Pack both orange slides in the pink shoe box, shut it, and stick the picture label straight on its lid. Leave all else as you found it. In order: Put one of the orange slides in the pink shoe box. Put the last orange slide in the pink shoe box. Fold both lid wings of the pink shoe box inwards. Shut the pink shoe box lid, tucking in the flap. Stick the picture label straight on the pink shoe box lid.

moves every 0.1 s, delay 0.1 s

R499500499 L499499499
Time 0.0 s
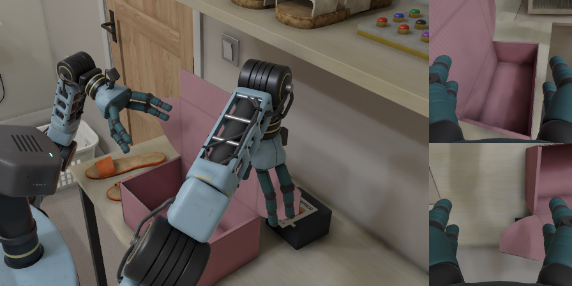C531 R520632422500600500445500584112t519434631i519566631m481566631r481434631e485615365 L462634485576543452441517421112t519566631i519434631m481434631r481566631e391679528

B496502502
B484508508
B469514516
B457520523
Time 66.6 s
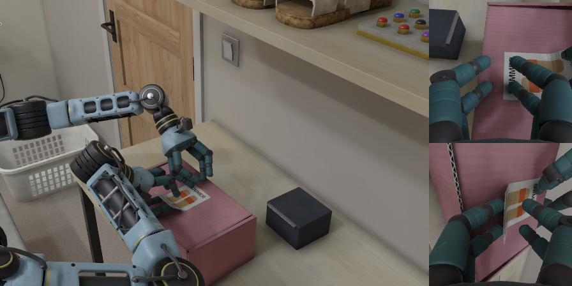C531 R471670463552575541557434549020t518497630i519533630m481533629r481496629e483650380 L491668483551564443424503436021t518519631i519481631m481481631r481518631e388641505

R487494489502500498500m500500501 Lr500507503
R486492489502500497500e501497502
R487492490m500500501 L500510499m500499500
R492495493
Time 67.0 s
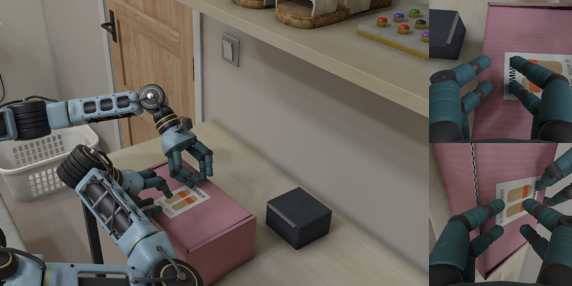C531 R466669460554573542555432548021t518498630i519534631m481534630r481496628e483651380 L491668484551564442424503435021t518519631i519481631m481482631r481519631e388641504

R496497496 Lr500507502
R499499499500500500500
hold
hold
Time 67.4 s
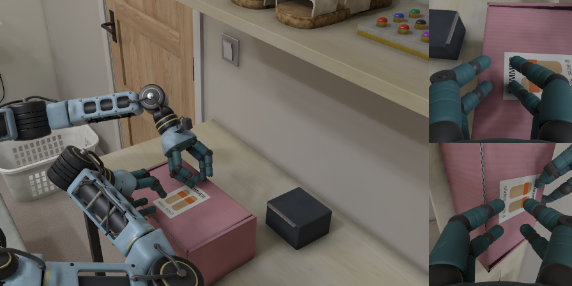C531 R464667458555572543554431547021t518498630i519534631m481534631r481496628e483650381 L491668483551564442424503436021t518519631i519481631m481481631r481518631e388641505

hold
hold
R501501501 Lr500508502
R502501501
Lm500498501r500508503
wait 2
R506495491500502500500t500488501i500487500m500487500r500484502 L501500499
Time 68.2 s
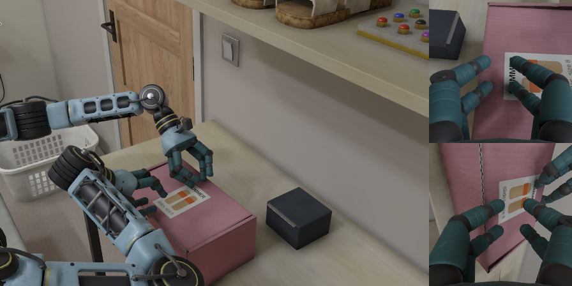C531 R464667458555572543554431547021t518498630i519534631m481534631r481496628e483650381 L491668483551564442424503436021t518519631i519481631m481482631r481519631e388641505

R512489481501504501500t500472501i500496500m500496500r500473502e509488484 L503492497
R518481469501506501500t500475501i500498500m500498500r500476502e516475473 L509488488
R521476461501508502500e519462466 L515486478
R518477461501508502500e516461466 L514494475m500501499r500496498
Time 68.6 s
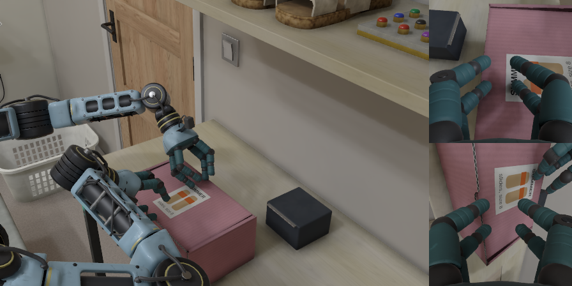C531 R468664454555572541557431545038t519475631i519529631m481529631r481476631e486647376 L493666483551564442424502436021t518519631i519481631m481480632r481524633e389640504

R514481468500507502500e512468470 L511503480r500494497
R508489481e506480481 L506512489r500494498
L502515497
L499512500
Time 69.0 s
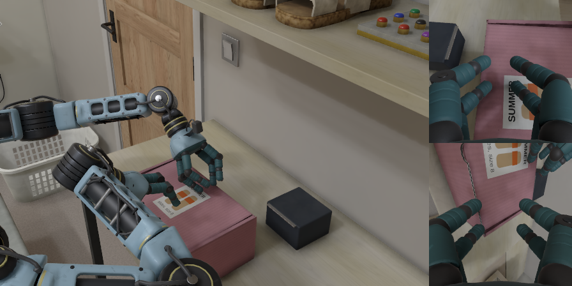C531 R473658442557573538561432540044t519470631i519530631m481530631r481470631e490635366 L497666476551564443423503436021t518519631i519481631m481481631r481521631e393639501

R499500500 L498505500
L498497500
L495489498
L485486490
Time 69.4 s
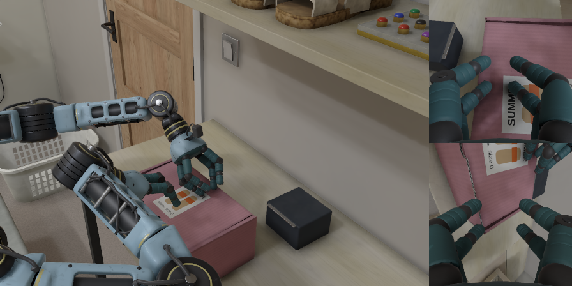C531 R474657442557573537562432540044t519470631i519530631m481530631r481470631e490635365 L497668475551564442424503436021t518519631i519481631m481481631r481518631e393640500

L471488479
L462494472
L461498471500501500500
L470504477
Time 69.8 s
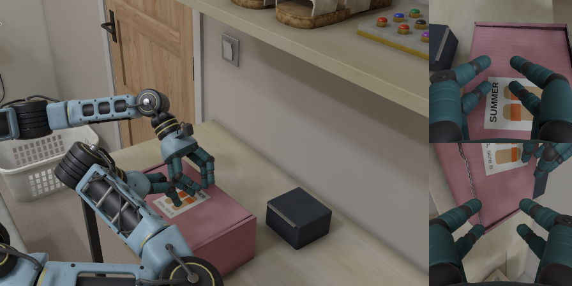C531 R474657442557573537562432540044t519470631i519530631m481530631r481470631e490635365 L491664470551564443424503435021t518519631i519481631m481481631r481519631e386641506

R500500500 L481510485
L490515492
L495516497
L498511499
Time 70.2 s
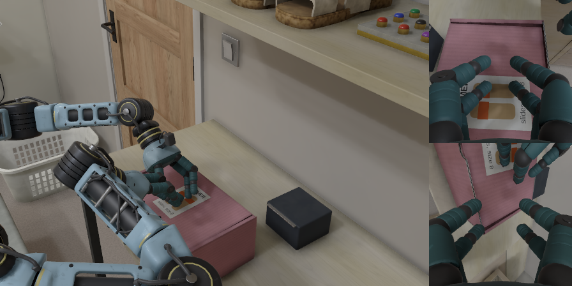C531 R474657442557573537562432540044t519470631i519530631m481530631r481470631e490635365 L483667464551564443424503436021t518519631i519481631m481481631r481519631e380644509

L498504499
L498496501
L496488504m500501501r500501500
L490485513
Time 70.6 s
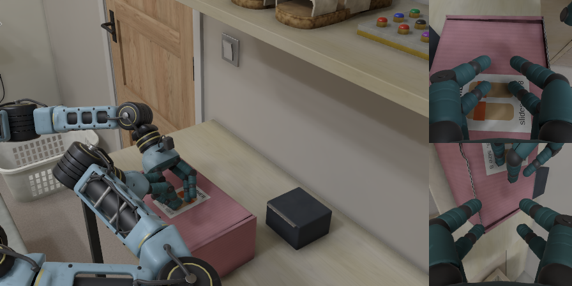C531 R474657442557573537562432540044t519470631i519530631m481530631r481470631e490635365 L482668464551564443423503436021t518519631i519481631m481480631r481518631e380645509

L483488520e484493511
L482498520
L486507515
L492513508
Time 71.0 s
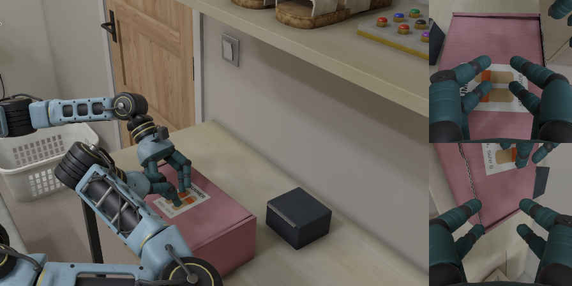C531 R474657442557573537562432540044t519470631i519530631m481530631r481470631e490635365 L478665469551564443423503436021t518519631i519481631m481481632r481519631e375643512

L497515503
L499511500
L499504499
L498496499m500499500
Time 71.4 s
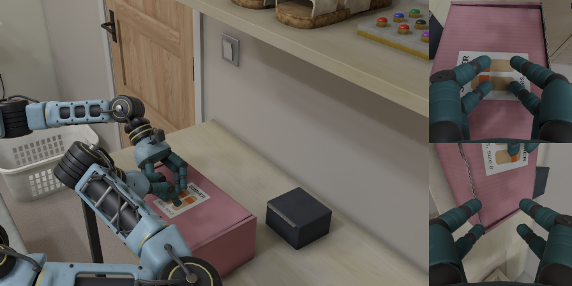C531 R474657442557573537562432540044t519470631i519530631m481530631r481470631e490635365 L477668472551564442423503436021t518519631i519481631m481481631r481519631e373644512

L498486501
L494475507
L487466513
L478464522
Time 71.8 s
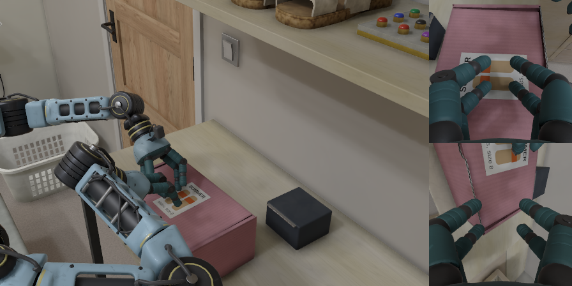C531 R474658442557573537562432540044t519470631i519530631m481530631r481470631e490635365 L476665472551564443423503436021t518519631i519481631m481480631r481519631e373643513

L472464529
L470467532
L471469532
L476474526
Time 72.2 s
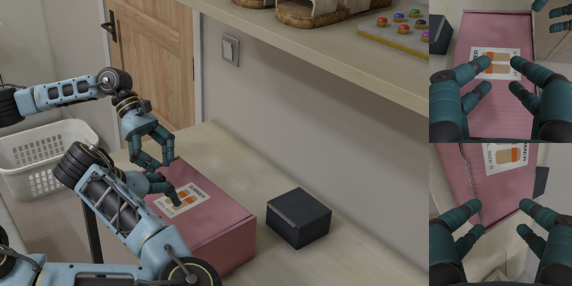C531 R474657442557573537562432540044t519470631i519530631m481530631r481470631e490635365 L468653481551564443424503436021t518519631i519481631m481481631r481519631e366638517

L482480520
L489488511
hold
hold
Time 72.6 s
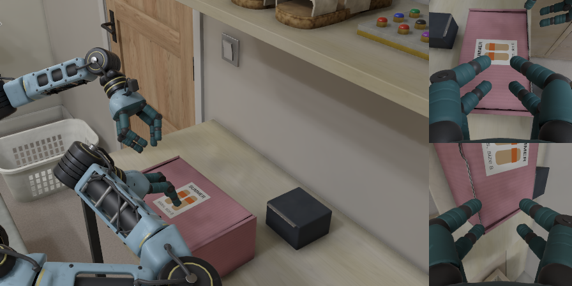C531 R474657442557573537562432540044t519470631i519530631m481530631r481470631e490635365 L461646489551564443423503436021t518519631i519481631m481481631r481519631e361636518

hold
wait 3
R498499498
hold
hold
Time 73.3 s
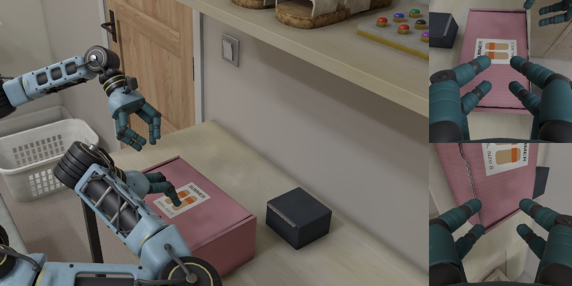C531 R474657442557573537562432540044t519470631i519530631m481530631r481470631e490635365 L461645490551564442423503436021t518519631i519481631m481481631r481519631e361635518

hold
hold
hold
hold
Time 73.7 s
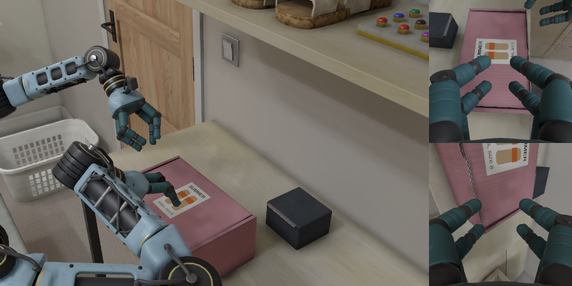C531 R473657442557573537562432540044t519470631i519530631m481530631r481470631e490635365 L461645490550564442423503436021t518519631i519481631m481480631r481519631e361635518

hold
hold
hold
hold
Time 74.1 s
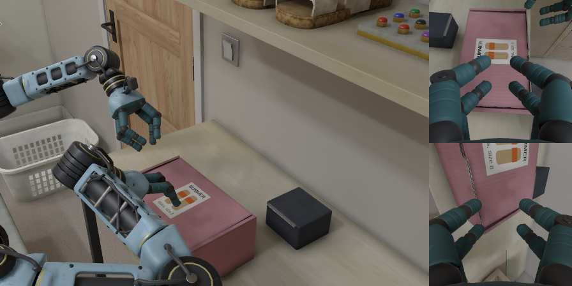C531 R473657442557573537562432540044t519470631i519530631m481530631r481470631e490635365 L461645490550564442423503436021t518519631i519481631m481480631r481519631e361635518

done
